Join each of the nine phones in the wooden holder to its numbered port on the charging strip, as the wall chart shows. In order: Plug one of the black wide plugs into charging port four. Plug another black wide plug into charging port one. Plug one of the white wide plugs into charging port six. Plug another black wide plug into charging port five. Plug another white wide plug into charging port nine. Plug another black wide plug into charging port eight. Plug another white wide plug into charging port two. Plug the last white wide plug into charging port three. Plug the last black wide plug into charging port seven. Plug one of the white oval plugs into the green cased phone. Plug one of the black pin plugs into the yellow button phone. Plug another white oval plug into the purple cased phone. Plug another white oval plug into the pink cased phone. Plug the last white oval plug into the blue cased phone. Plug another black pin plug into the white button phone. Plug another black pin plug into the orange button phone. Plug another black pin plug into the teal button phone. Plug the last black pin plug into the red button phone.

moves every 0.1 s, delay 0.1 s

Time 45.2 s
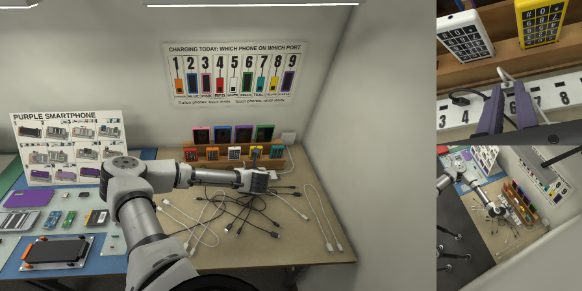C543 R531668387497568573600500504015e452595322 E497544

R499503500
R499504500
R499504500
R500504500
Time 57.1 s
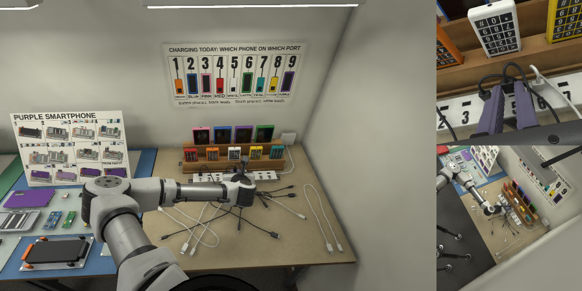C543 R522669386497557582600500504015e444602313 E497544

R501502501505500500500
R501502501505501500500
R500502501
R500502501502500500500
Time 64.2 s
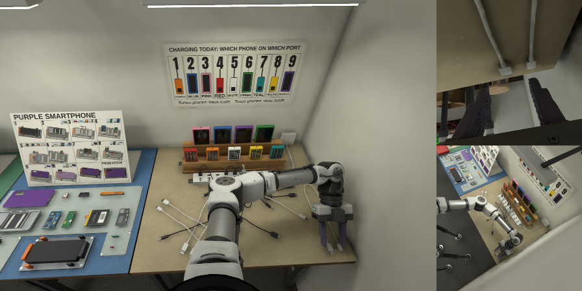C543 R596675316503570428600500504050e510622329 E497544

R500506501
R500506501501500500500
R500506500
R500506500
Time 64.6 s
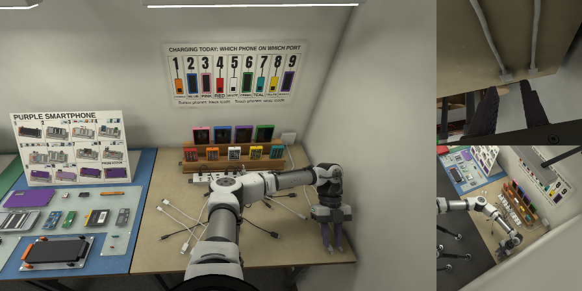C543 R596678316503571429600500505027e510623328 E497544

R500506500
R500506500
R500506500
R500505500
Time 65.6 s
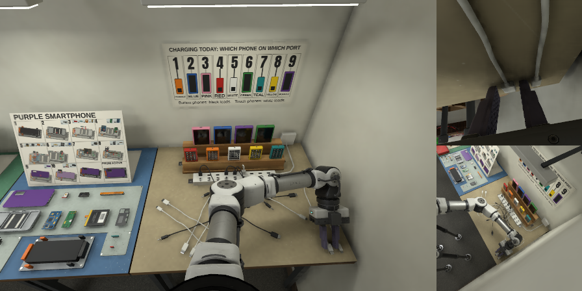C543 R596681316503570429600500504027e511624328 E497544

R500499500
hold
hold
hold
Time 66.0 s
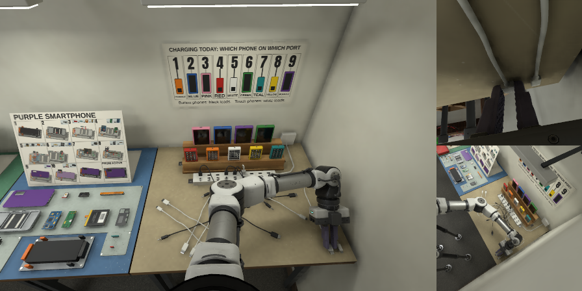C543 R596681316503571429600500504015e511624328 E497544

hold
R500497500
R500492500
R498485500
R494479499e491491506
R487475500501500500500
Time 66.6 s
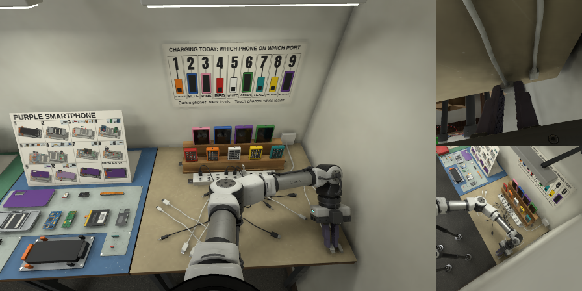C543 R596677316503571429600500504015e510623328 E497544

R480472503502500501500
R475470509507500501500
R474469516512500501500
R476466526519500501500e473467511
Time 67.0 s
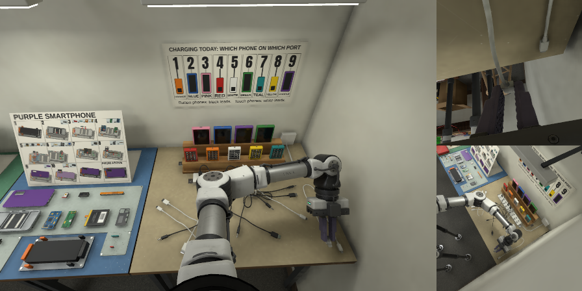C543 R587664319503576435600500505015e497616332 E497544

R479463535525501501500e477458512
R481466542530501501500e480454511
R482472546533500502500
R482481549535500502500
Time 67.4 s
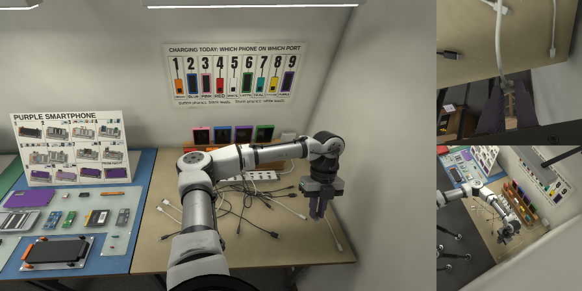C543 R579652332502593463600500504015e490602336 E497544

R481488551536500502500
R480497553536500502500e480475498
R480505554535500501500e481481497
R480514554534500501500e482491496
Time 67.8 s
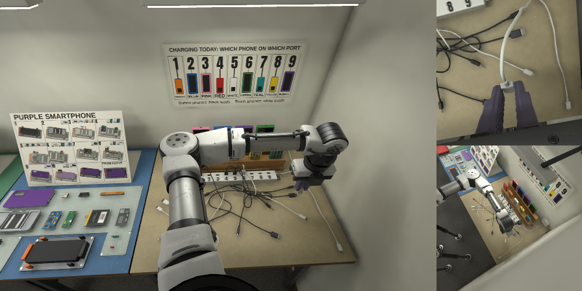C543 R571646353499599513600501505015e482589336 E497544

R480522553532500501500e487501496
R481528549528500501500e489508496
R482530545524500501500e494514496
R486529537519500501500e497517497
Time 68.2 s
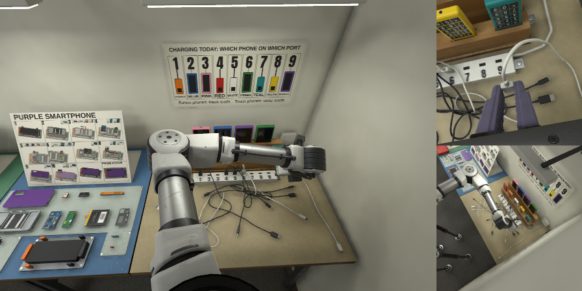C543 R562654375497583556600500505015e476588335 E497544

R490527528514500501500e500516498
R495523518e502513499
R498518510503500500500e504509500
R500511504e503506500
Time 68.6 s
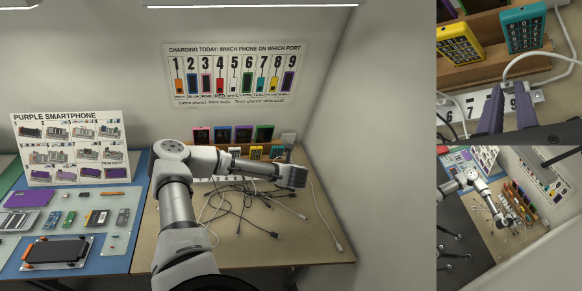C543 R558665388497570572600500504015e476594334 E497544

R500506500
R500503499
hold
hold
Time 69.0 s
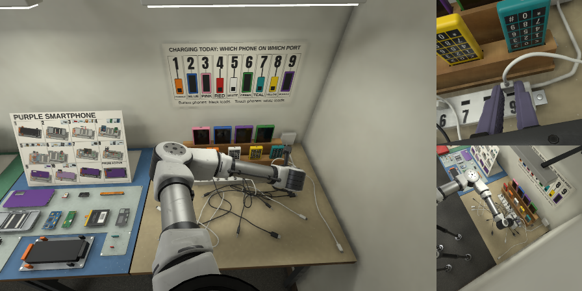C543 R558668389497569572600500504015e476596334 E497544

hold
R499501501
R499502501
R499503501
R499504500
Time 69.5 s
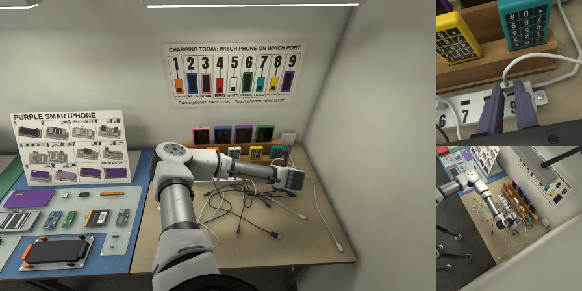C543 R558669389497569572600500504015e476596334 E497544

R499504500
R500504500
R500504500
R500505500
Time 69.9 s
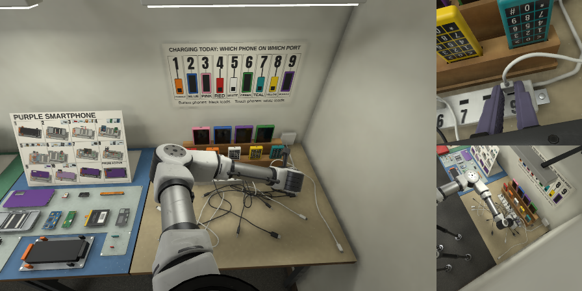C543 R557671389497569572600500504015e476597333 E497544

R500505500
R500505500
R500506500
R500507501
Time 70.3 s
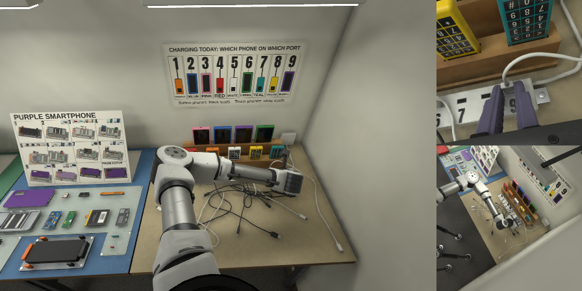C543 R558672389497569573600500504015e476599333 E497544

R500508501
R500509501
R500509501
hold
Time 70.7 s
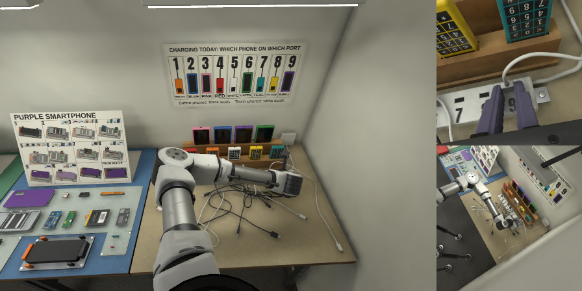C543 R558674389497568573600500504015e477600333 E497544

hold
R500501500500500500500
hold
hold
hold
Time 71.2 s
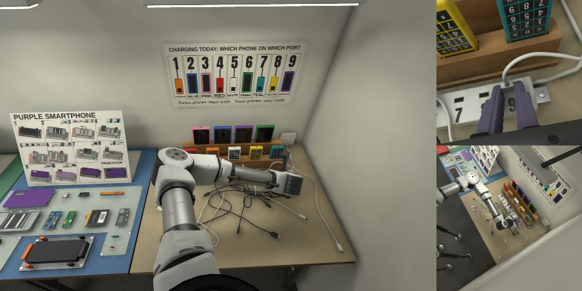C543 R558673389497568573600500505015e477600333 E497544

R500500500
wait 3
R500500500500500500514
R500503500499500500511
R500505500
hold
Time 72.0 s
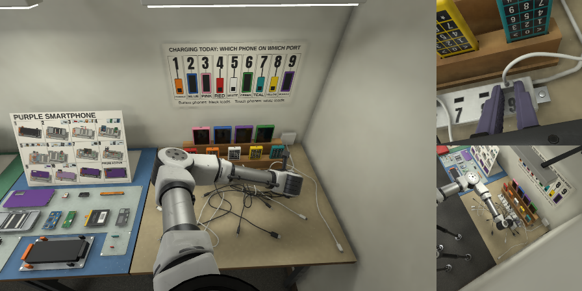C543 R558674389497569573600500504015e477600333 E497544

hold
R499502501
hold
hold
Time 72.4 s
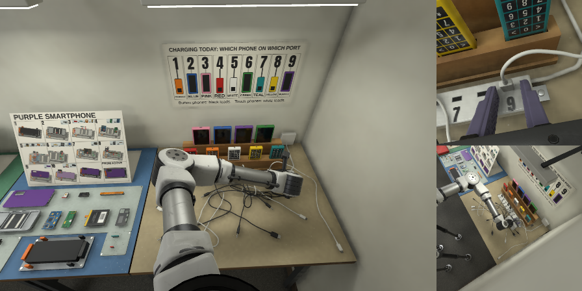C543 R558674389497569573600500504028e477600333 E497544

hold
R499501501
hold
R500500501
R500498501
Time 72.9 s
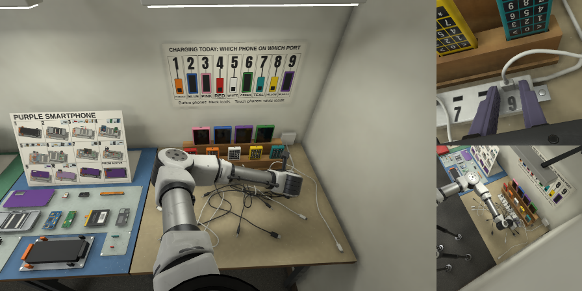C543 R558674389497569572600500504026e477600333 E497544

R500496498
R500493494499500500504
R501488488498499500500
R501483485497496500507e500491502
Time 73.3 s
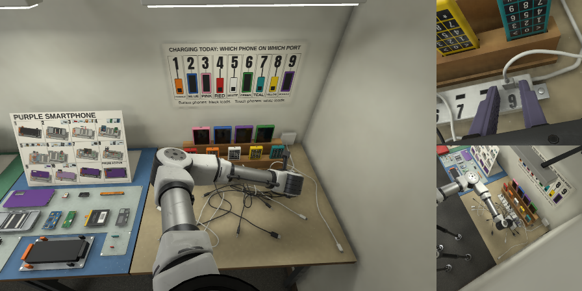C543 R558671386496570571600500505026e476599333 E497544

R502477483492491499500e505489504
R503473483487486498512e507492504
R504472484482480496500e514495505
R505473486478476494507e516498505
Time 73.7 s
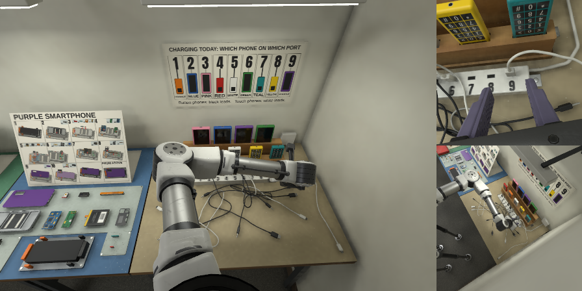C543 R558662380488579560598500520042e477596334 E497544

R507476487476474491500e516502504
R508480487476473488500
R509486488477473486500
R510490489478474484500
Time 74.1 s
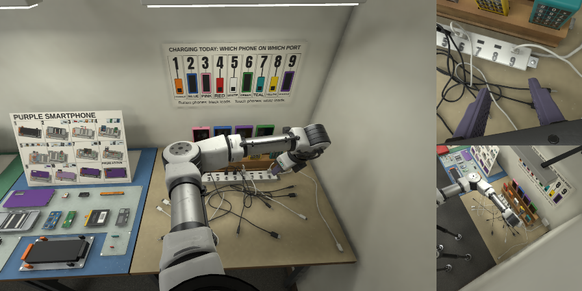C543 R562652374486597520580499560049e484599335 E497544

R511494489480474482500e498519495
R512496490483473480504e492522492
R513498491485473478500e487528488
R514501492487474477500
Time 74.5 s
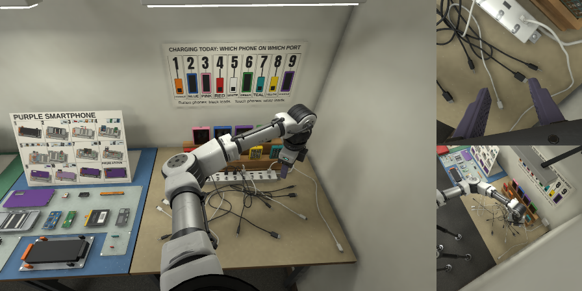C543 R567649370513599493551499586049e482608332 E497544

R515506493489474476500
R516511494491474475504
R516515495494474474497
R514517496497476476500e485552458
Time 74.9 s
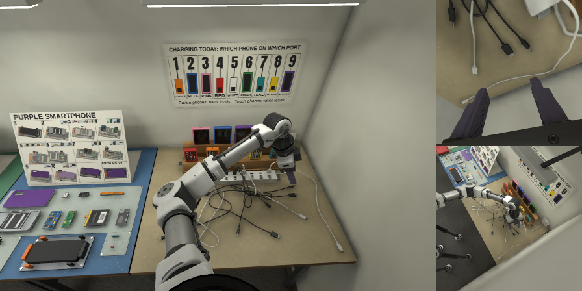C543 R573652367546588491519500598053e476622324 E497544

R511520497499480480500e491546458
R509525498500485485500e497539461
R506530499501491491500e501530469
R502532500501495495500e503522477
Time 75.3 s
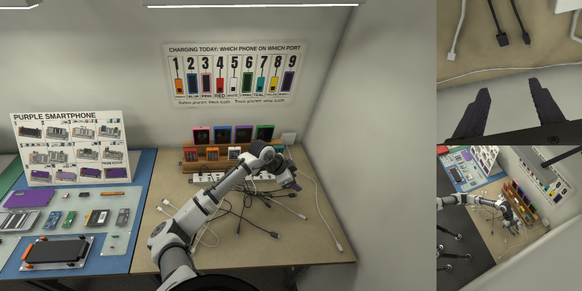C543 R578662366568573505492500600050e473642307 E497544

R500531501e503515484
R500527500e503509489
R499519500
R500512499
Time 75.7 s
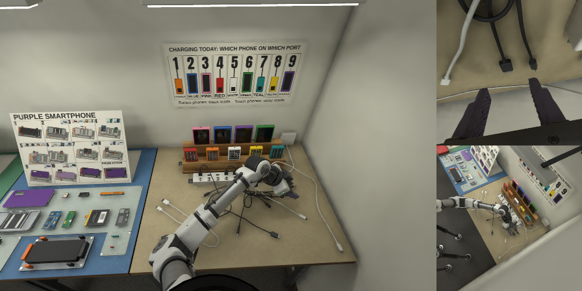C543 R578674366570571508489500599050e474649300 E497544

hold
hold
hold
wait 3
R500499501
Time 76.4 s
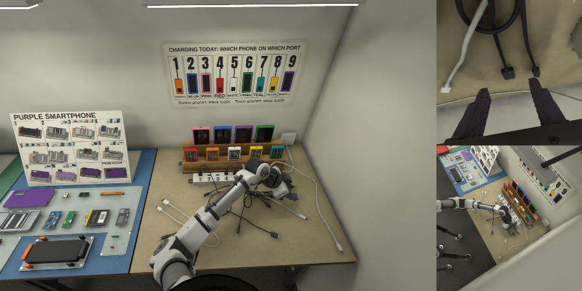C543 R578676366570571508489500599050e474650298 E497544

hold
hold
R500500500500500500477
R500501500
R501502500
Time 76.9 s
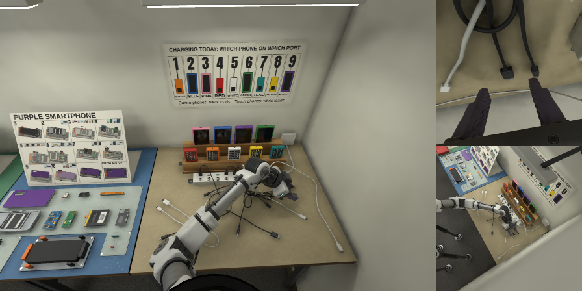C543 R578675366570571508489500599046e474650299 E497544

R502504501500501500500
R502505501
R501505501
R500505500
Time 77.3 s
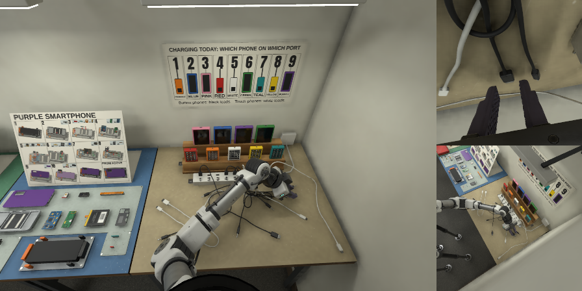C543 R579677366570571507490500600027e475650299 E497544

R500505500
R500506500
R500506500
R500506500
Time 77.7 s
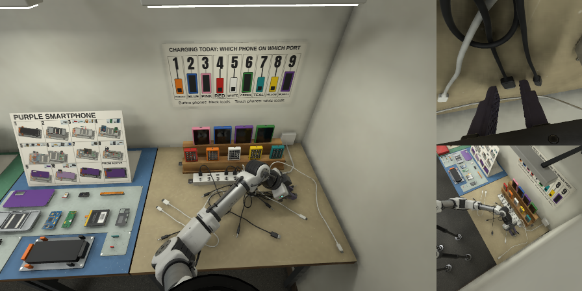C543 R579680366570571507490500600027e476651298 E497544

R500504500
R500502500
hold
hold
R500501500500500500473
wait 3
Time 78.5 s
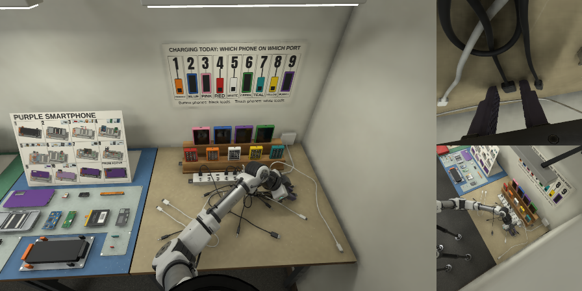C543 R579681366571570507490500600027e476651298 E497544

hold
hold
hold
hold
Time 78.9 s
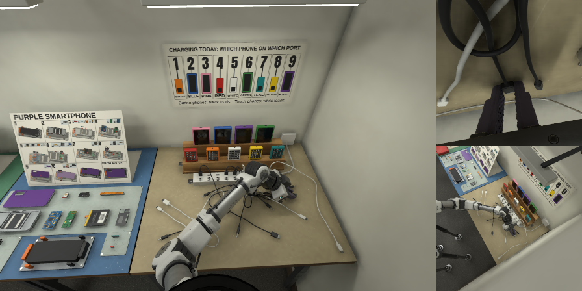C543 R579681367571570507490500600015e476651298 E497544

R500496500
R500491500
R499482500500501502500
R498474500500504504500e494484519
R495466501500509508500e493470533
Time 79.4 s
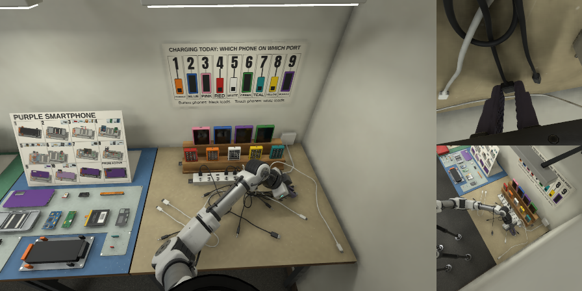C543 R579675366569572506491500600015e474648301 E497544

R492461502499514513500
R487457503501520520500
R484457503503525524500
R482462505506527526500
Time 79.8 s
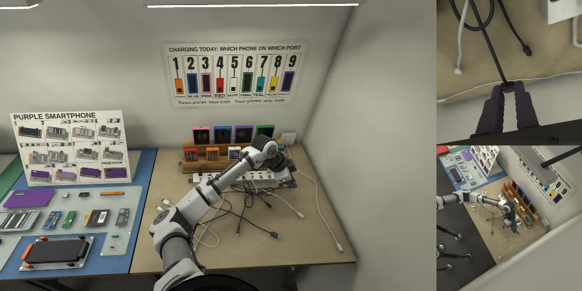C543 R575661367555583495510499599015e474633316 E497544

R481469507508527526500e516441536
R481479509511527525500e515448527
R481486510513527524500e513457519
R481491511516527523500e508465512
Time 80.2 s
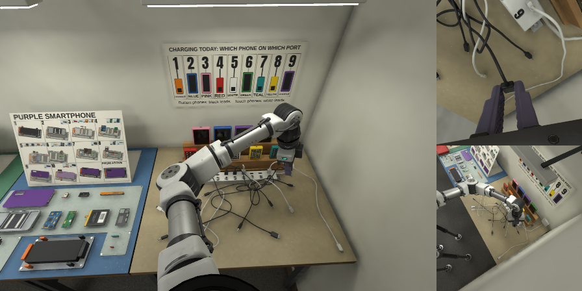C543 R567648370517598491549499587015e480609331 E497544

R481494512518527521500e503470508
R482500514521527519500e496477504
R483507516522527516500e488484500
R483515517524527514500e482488497
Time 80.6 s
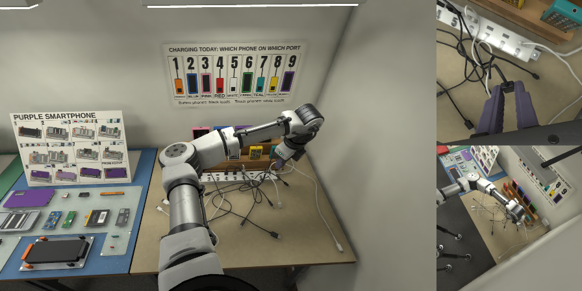C543 R558646376485597522582500557015e480595335 E497544

R482522517525527512500e477492494
R484527517524526509500
R487528517522524506500
R491528514518519503500
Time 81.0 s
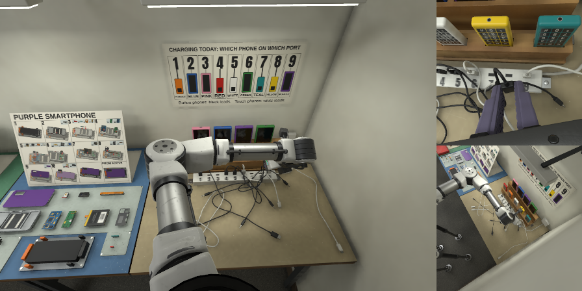C543 R551656383487580559598500521015e470594332 E497544

R494526512513513501500e485509492
R496521509507507500500e494507496
R498516507
R499511504
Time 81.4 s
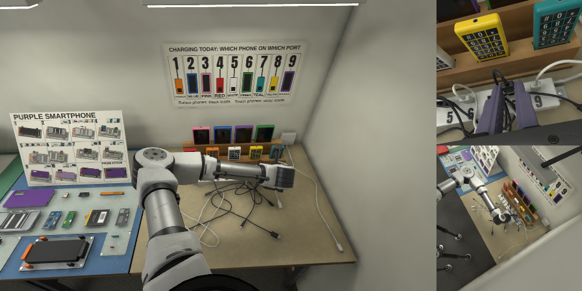C543 R549665388496569572600500505015e466597330 E497544

R500506502500500500500
R500503500
hold
hold
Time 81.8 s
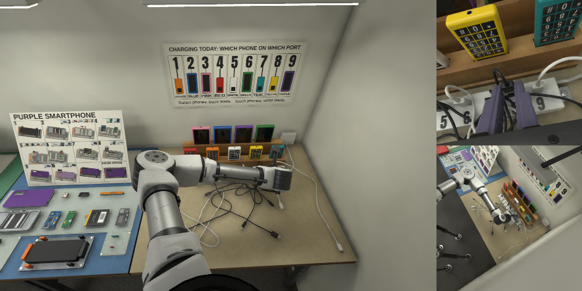C543 R549668389497569572600500504015e467598329 E497544

hold
hold
hold
hold
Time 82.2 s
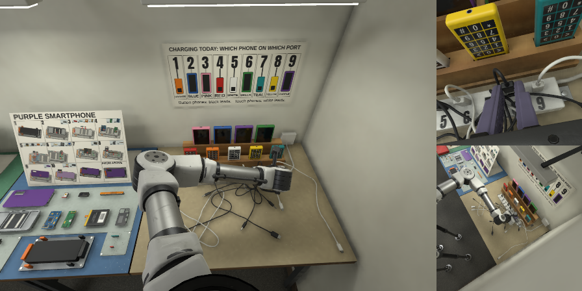C543 R548668389497569572600500504015e467598329 E497544

hold
hold
hold
hold
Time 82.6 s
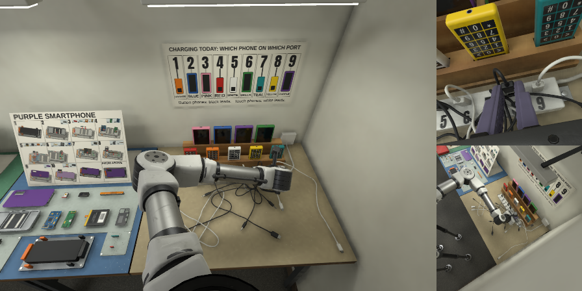C543 R548668389497569572600500504015e467598329 E497544

hold
hold
R500501502
R500501504
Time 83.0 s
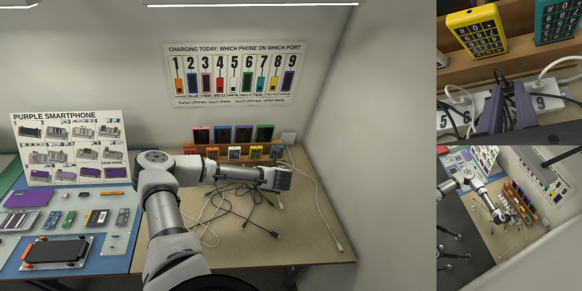C543 R548668389497569572600500504015e467598329 E497544

R501501504
R500502502
R500504501
R500504500
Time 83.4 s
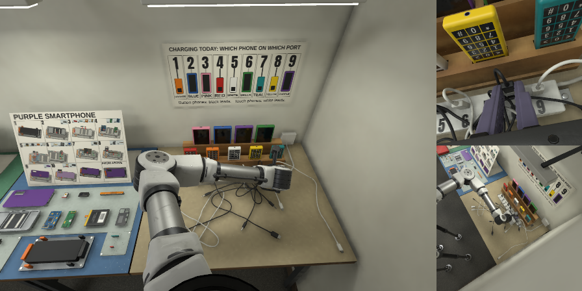C543 R549669390497569572600500504015e467599329 E497544

R500503500
hold
R500501498
R500501496
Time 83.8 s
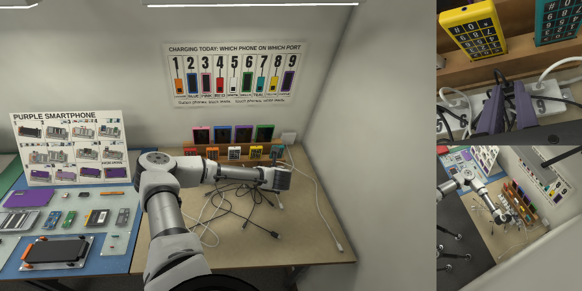C543 R549670390497569572600500504015e467600329 E497544

R500501495
R500500496
R500500499
hold
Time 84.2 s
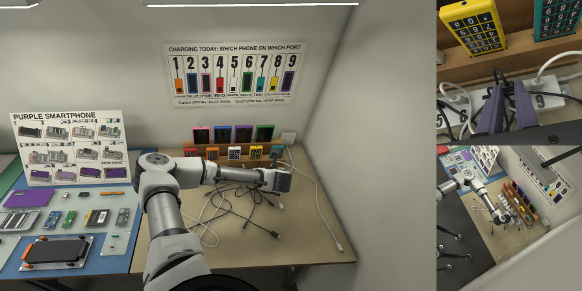C543 R549670388497569572600500504015e467600329 E497544

hold
R500501500
R500503500
R500504500e502499501
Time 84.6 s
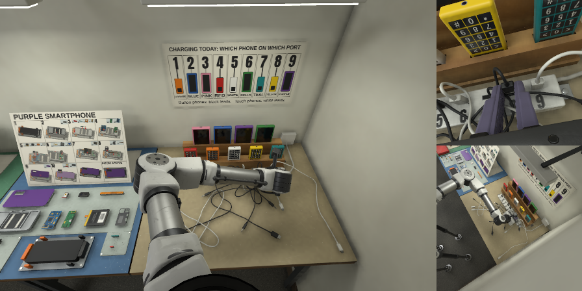C543 R549670388497569572600500504015e467600329 E497544

R500505500
R500505500
R500506500
R500508500
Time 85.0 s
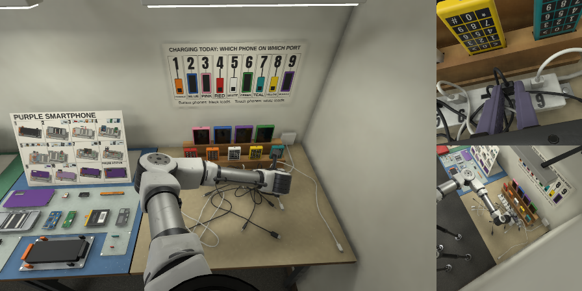C543 R549672389497568573600500504015e468601330 E497544

R500509500
R500509501
hold
R500508501
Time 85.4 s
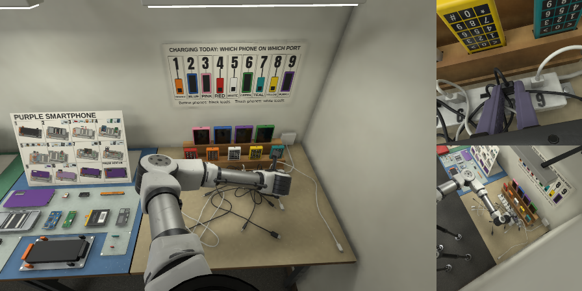C543 R549672389497568573600500505015e468601330 E497544

hold
R500501501500500500500
R500501501499500500500
hold
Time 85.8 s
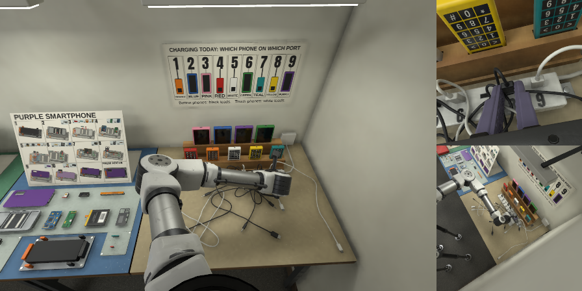C543 R549672389496568573600500505015e468601329 E497544

hold
hold
hold
hold
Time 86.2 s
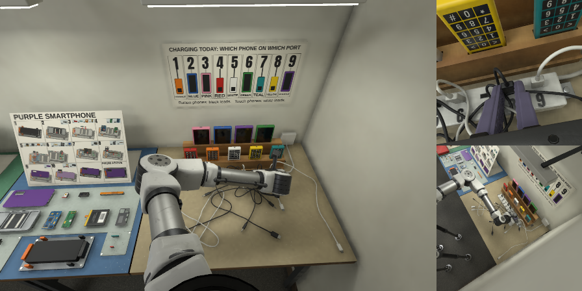C543 R549672388496569573600500505015e468601329 E497544

R500503500
R500506500
R500508501
R500511501
R500512501
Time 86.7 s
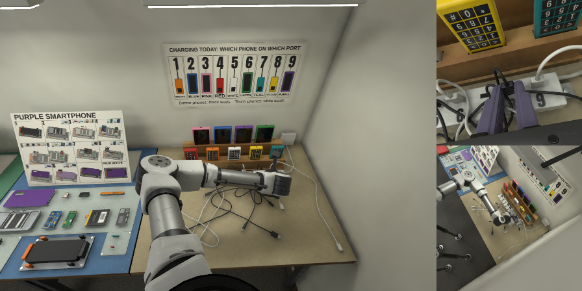C543 R549673389496567574600500505015e468602330 E497544

R500512501
R500501501
R500501501498500500500
hold
